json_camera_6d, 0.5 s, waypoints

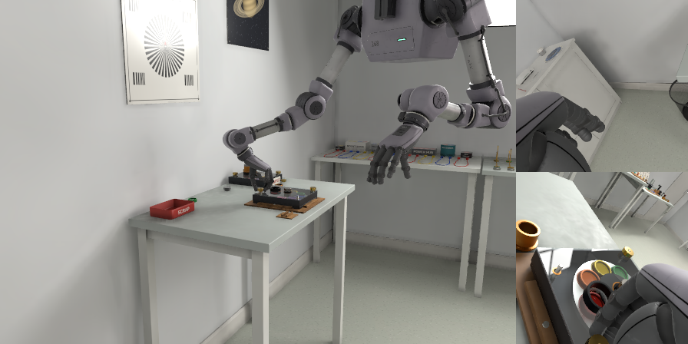R 10 62 1673, 0 98 19, 99 -3 12, 18, tips 15 30 125, 22 62 126, 5 63 125, -11 40 66, -27 38 59. L 345 11 1106, 0 98 19, 90 -8 43, 96, tips 15 12 123, 26 -105 124, 5 -107 125, -16 -106 122, -40 -102 103. Base. Camera 434, 0 -98 -19
{"right": {"position": [0.010, 0.062, 1.673], "rotation": [-0.126, -0.185, 0.975, 0.992, -0.027, 0.123], "gripper": 0.018, "thumb": [0.015, 0.030, 0.125], "index": [0.022, 0.062, 0.126], "middle": [0.005, 0.063, 0.125], "ring": [-0.011, 0.040, 0.066], "little": [-0.027, 0.038, 0.059]}, "left": {"position": [0.345, 0.011, 1.106], "rotation": [-0.435, -0.167, 0.885, 0.900, -0.085, 0.427], "gripper": 0.096, "thumb": [0.015, 0.012, 0.123], "index": [0.026, -0.105, 0.124], "middle": [0.005, -0.107, 0.125], "ring": [-0.016, -0.106, 0.122], "little": [-0.040, -0.102, 0.103]}, "base": [0.000, 0.000, 0.000]}

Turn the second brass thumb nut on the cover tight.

{"right": {"position": [0.011, 0.062, 1.674], "rotation": [0.293, -0.181, 0.939, 0.956, 0.052, -0.288], "gripper": 0.001, "thumb": [0.016, 0.043, 0.121], "index": [0.022, 0.056, 0.123], "middle": [0.005, 0.058, 0.123], "ring": [-0.011, 0.040, 0.061], "little": [-0.027, 0.038, 0.055]}, "left": {"position": [0.344, 0.011, 1.106], "rotation": [-0.435, -0.167, 0.885, 0.900, -0.084, 0.427], "gripper": 0.096, "thumb": [0.015, 0.012, 0.123], "index": [0.026, -0.105, 0.124], "middle": [0.005, -0.107, 0.125], "ring": [-0.016, -0.106, 0.122], "little": [-0.040, -0.102, 0.103]}, "base": [0.000, 0.000, 0.000]}
